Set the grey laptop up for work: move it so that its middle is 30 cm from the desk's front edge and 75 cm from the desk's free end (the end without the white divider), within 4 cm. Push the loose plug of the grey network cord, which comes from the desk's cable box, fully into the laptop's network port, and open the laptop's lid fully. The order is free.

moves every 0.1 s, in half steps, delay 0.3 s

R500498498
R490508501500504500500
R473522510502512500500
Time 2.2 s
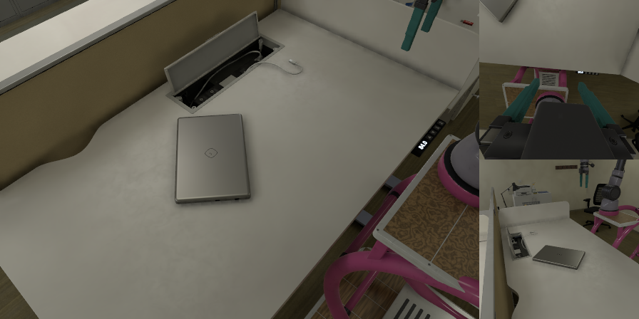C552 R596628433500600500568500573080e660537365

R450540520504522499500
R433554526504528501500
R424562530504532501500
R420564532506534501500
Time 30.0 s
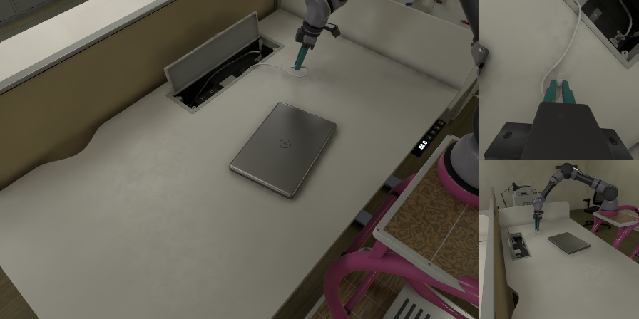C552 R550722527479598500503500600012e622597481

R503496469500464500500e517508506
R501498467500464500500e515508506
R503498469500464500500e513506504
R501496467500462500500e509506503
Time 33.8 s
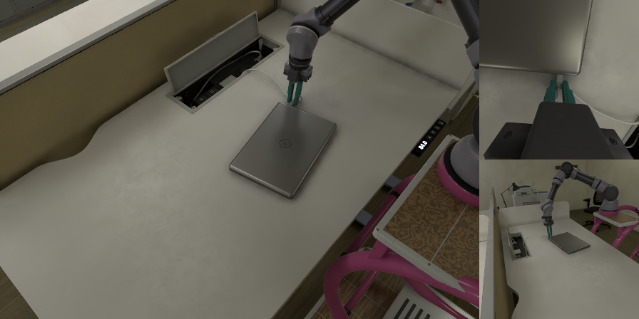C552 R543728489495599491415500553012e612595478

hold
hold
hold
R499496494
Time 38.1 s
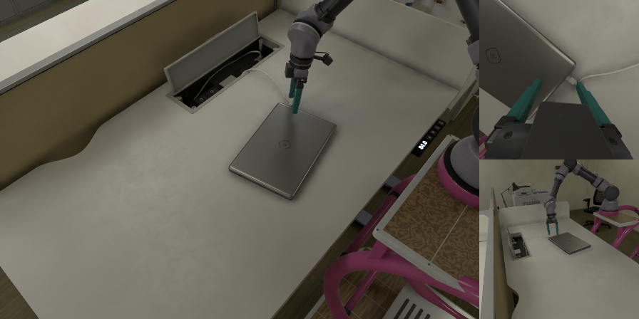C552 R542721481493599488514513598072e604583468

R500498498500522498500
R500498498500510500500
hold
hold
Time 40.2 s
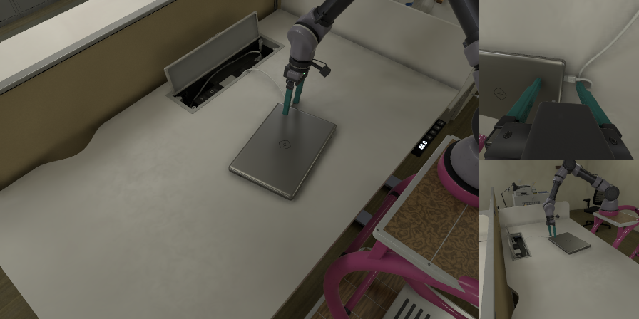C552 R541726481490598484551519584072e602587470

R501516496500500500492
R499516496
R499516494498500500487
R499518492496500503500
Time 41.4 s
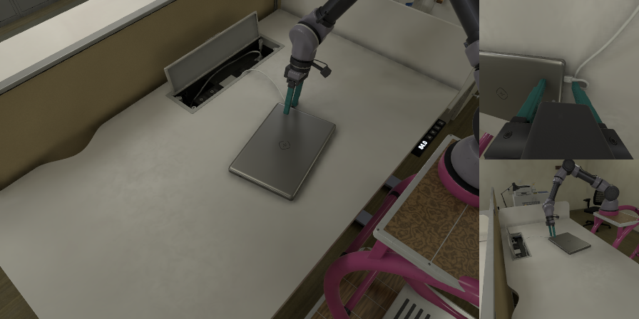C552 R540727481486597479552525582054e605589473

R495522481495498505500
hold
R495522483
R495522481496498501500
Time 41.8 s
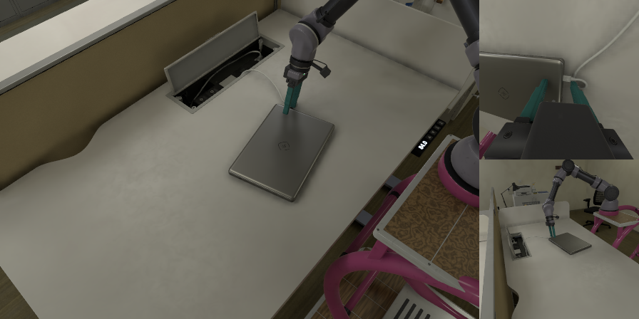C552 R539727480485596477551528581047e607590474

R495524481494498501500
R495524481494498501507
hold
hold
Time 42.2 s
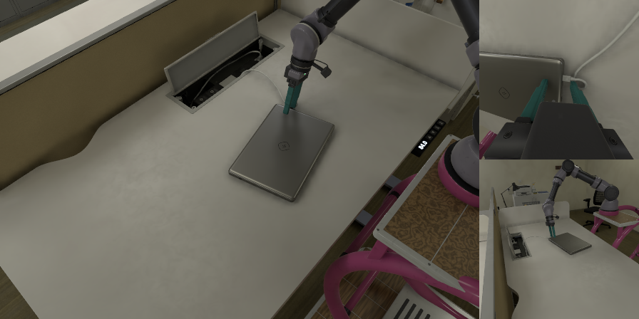C552 R539727480483595475551530581046e608591475

hold
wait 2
R498514486496498503510
R499502490496498503509
R504492501
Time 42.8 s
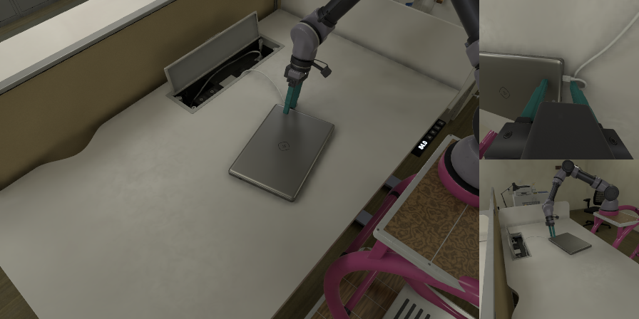C552 R539727480484595475551530581046e608591475

R507476503
R516458498501496506500
R525452490506492511500
R538466484511484517500
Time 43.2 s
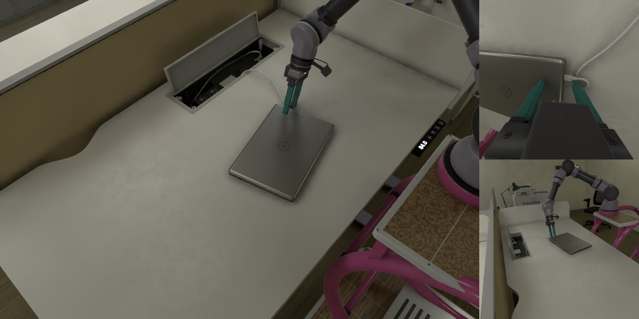C552 R539725479483595474550531581056e609591475

R549486476513480522500
R555494474516478526500
R555496474516478526500
R555496474516478524500
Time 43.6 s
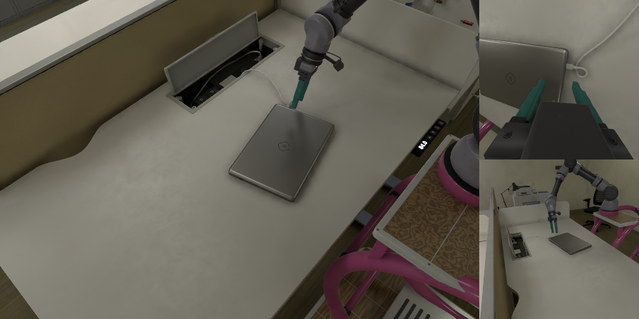C552 R547718477474594478538530587055e622582473

R555496474516478526500
R553496474516476526500
R554496472516476526500
R552494472516478526500
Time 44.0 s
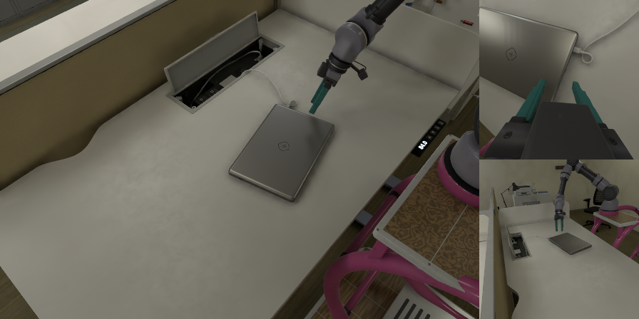C552 R558718472462591484520525595055e635580473

R554496472516478524497
R550500472516478524500
R545506475514478526481
R528520482510478527500
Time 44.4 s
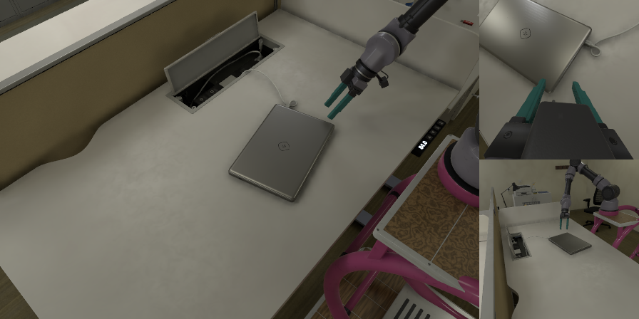C552 R571717466446583487497514599055e662585474

R512534488508480527473
R503534491505484521500
R499524496502488514500
R498512498
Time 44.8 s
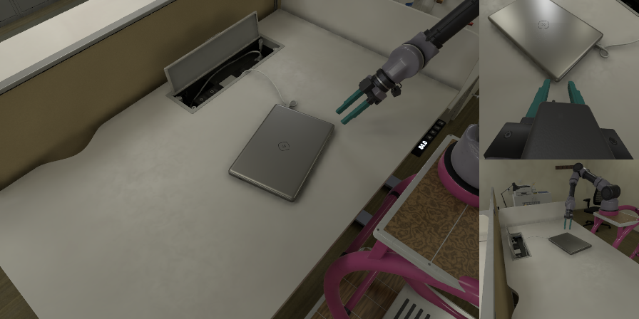C552 R577720463435574485481504598028e681598474

R500504498500500502500
R499498496
R500496498500500500500
hold
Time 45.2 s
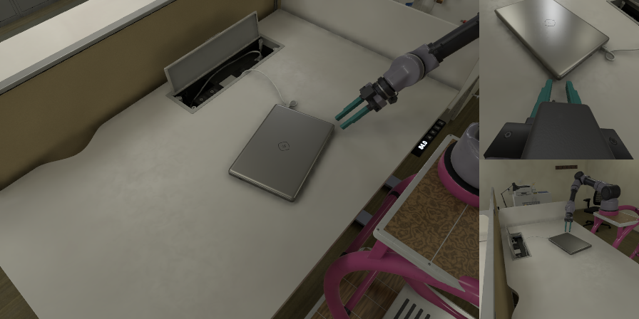C552 R577725462429568481474500597028e695618475

R500498498
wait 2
R495508493
R488518488
R484516488
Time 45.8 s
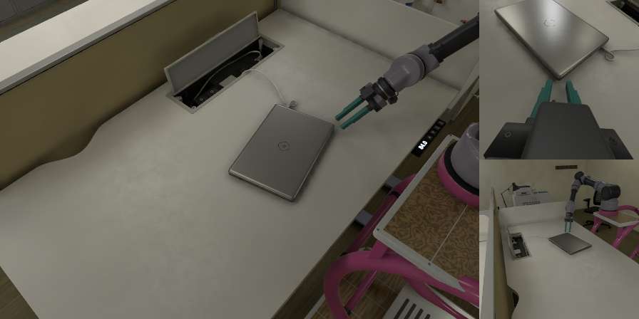C552 R577725462429568481474500597028e695618475

R485508492
R485502494
R485498494
R497500496
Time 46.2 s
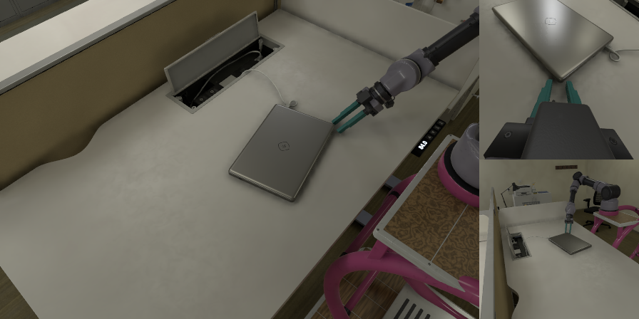C552 R574728461429568481474500597028e689618478

hold
hold
hold
hold
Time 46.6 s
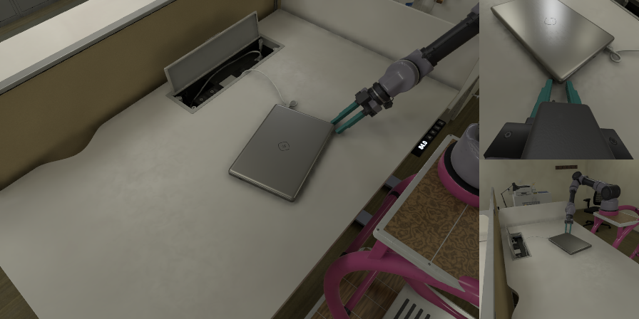C552 R574728461429568481474500597028e689618478

R498498498
R494496499
R490496498
R489498496
R489498494
R487498492500500500497
R489498494500498500508
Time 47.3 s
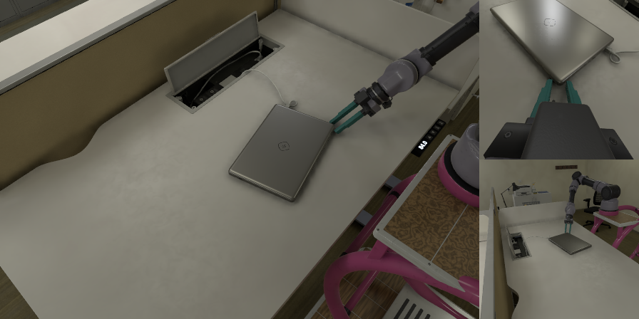C552 R573728461429568481474500597029e686617479

hold
R495496495
R495496495
R495496495
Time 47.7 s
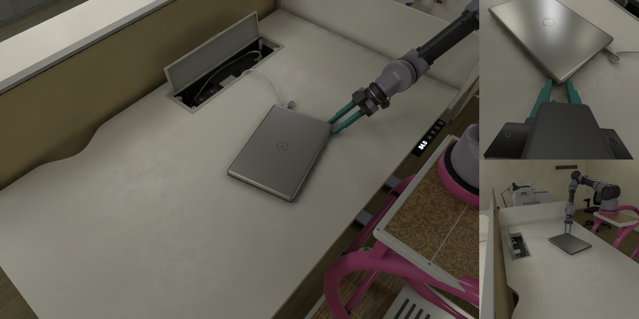C552 R571728461430569481474500597026e685616480

R493496495
R493494495
R493494495
R495492495500500502500
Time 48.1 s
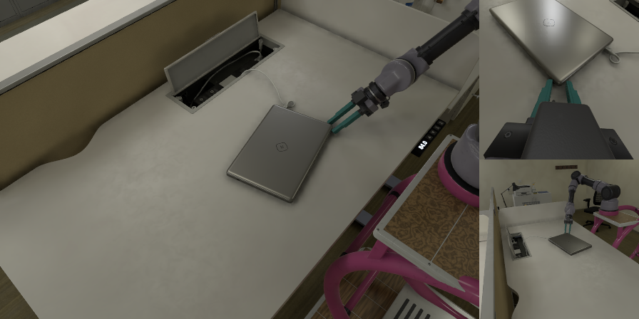C552 R571728460430569481474500597027e684616480

R495492495
R495490495
R495490495
R495490495
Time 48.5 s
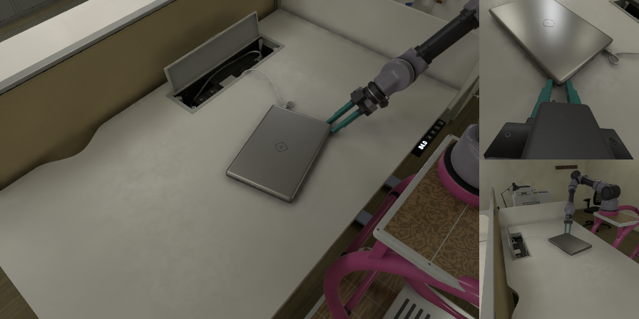C552 R570727460430569481474500597027e683615480

R495488495
R493488493
R493488493
R495488495
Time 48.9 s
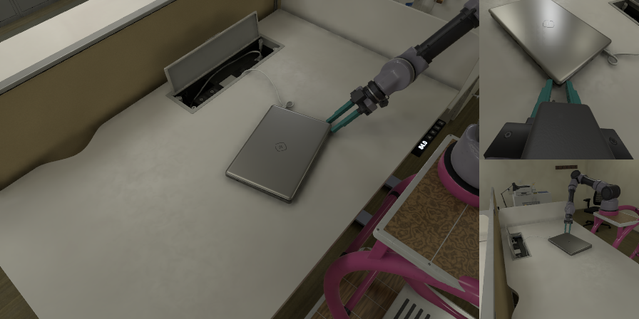C552 R570726460430569481474500597027e683614480

R495488497
hold
hold
hold
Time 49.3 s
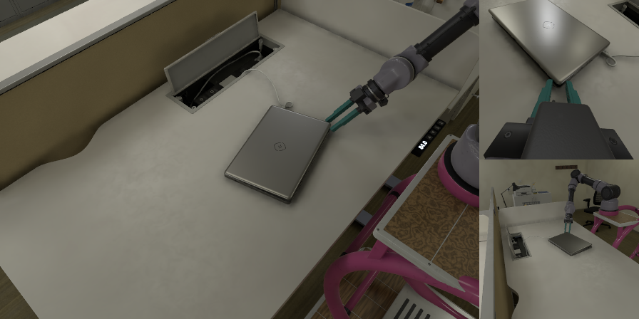C552 R569725460430568481474500597027e682612480

R506498497
R512502498
R508510499
R498516498
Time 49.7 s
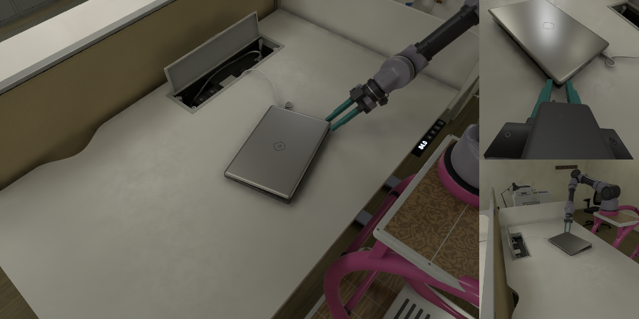C552 R569724460429568481474500597027e683613480

R489510496
R485500494
R485492494
R487488494
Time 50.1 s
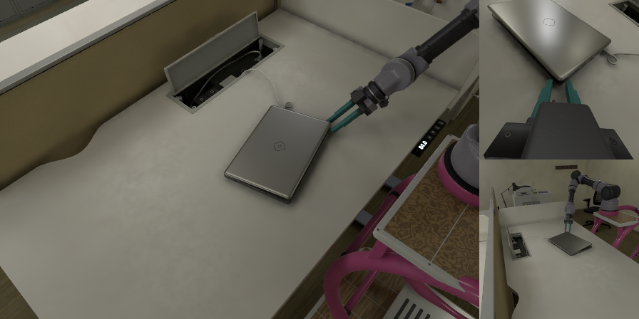C552 R570727460429568481474500597027e684615480

R487478494
R489468496
R491460497
R492454499
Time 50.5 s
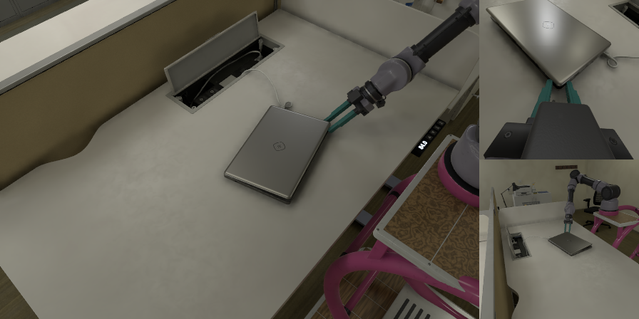C552 R567725459429568481474500597027e679613481

R488448502
R484444504
R481442507
R479442507
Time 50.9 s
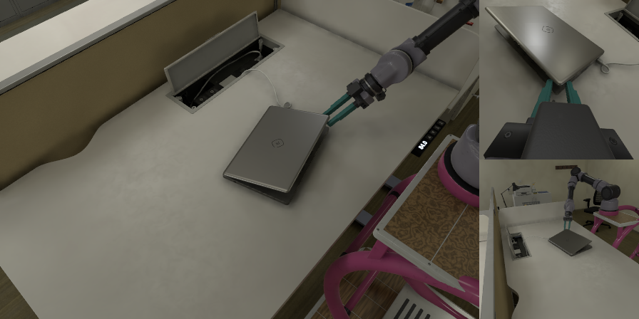C552 R565717460430568481474500597027e679607479

R475442510
R473446510
R476458504
R478474491500502502500
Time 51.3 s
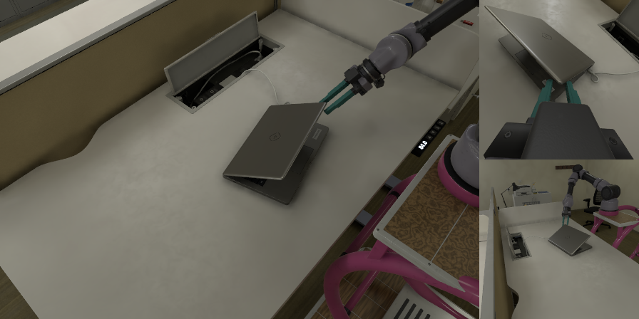C552 R561706462430569481474500597027e681601476

R481494468
R480508446500502500500
R471510432
R462506425500498500500
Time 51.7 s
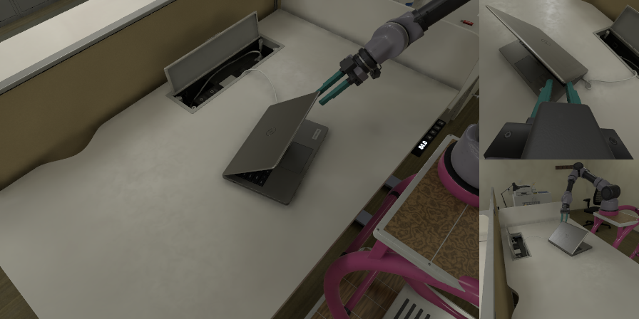C552 R556699461429568482475500597027e676595475

R456500426500498500500
R454490436502502500500
R451468469502514498500
R450448504501526496500
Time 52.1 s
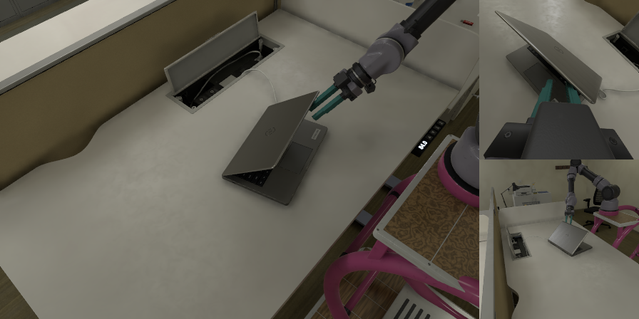C552 R548701446429568481475500597027e654584475

R452446519501532496500
R455454521501536496500
R457462521501538496500
R457466521501538494500
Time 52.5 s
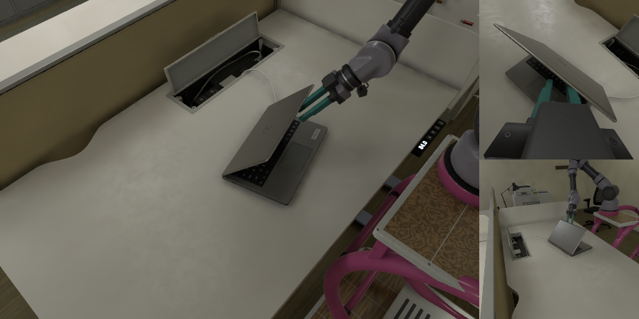C552 R538693444429570493491500600026e635568463

R457470523499536494500
R453472525499536496500
R444474531499528496500
R435474536501518494500
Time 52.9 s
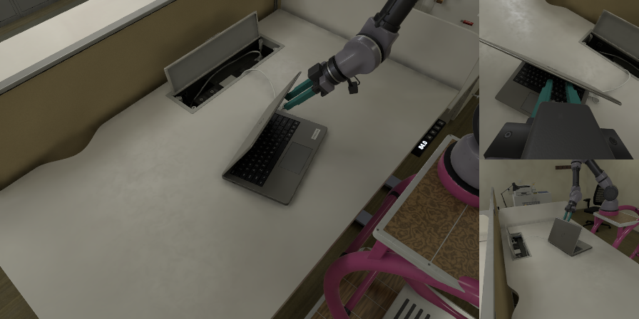C552 R529686449433573512519501598026e619555446

R429482539499510492500
R425488540499504492500
R427500539499500494500
R427508539499500494500
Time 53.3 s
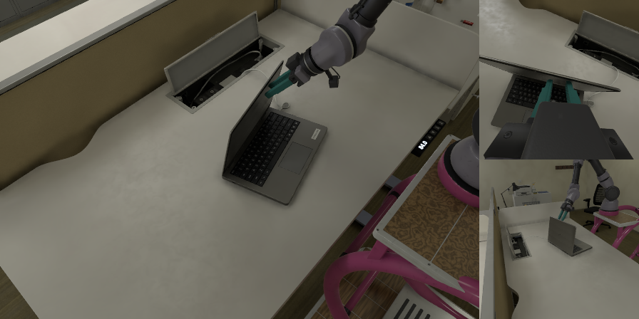C552 R518683455439576521533500594027e610552437

R429518539
R431526539
R437532536
R442536533
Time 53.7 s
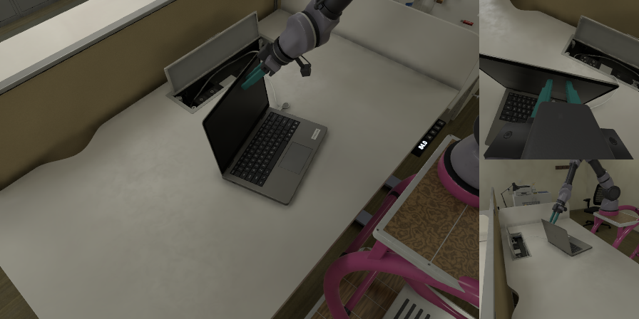C552 R500684465443580520534500594027e593557434

R455532525
R470524517
R479518511
R483514509
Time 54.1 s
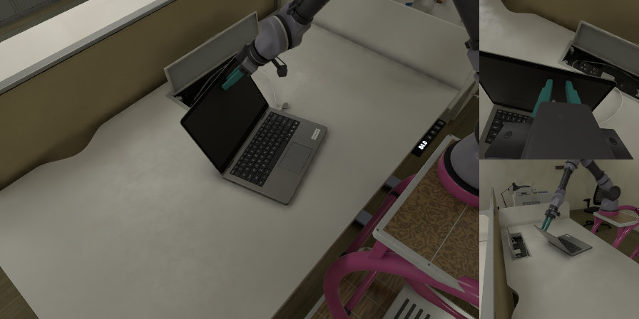C552 R487692473443580520534500594026e583567438

R490508503
hold
hold
R509488495
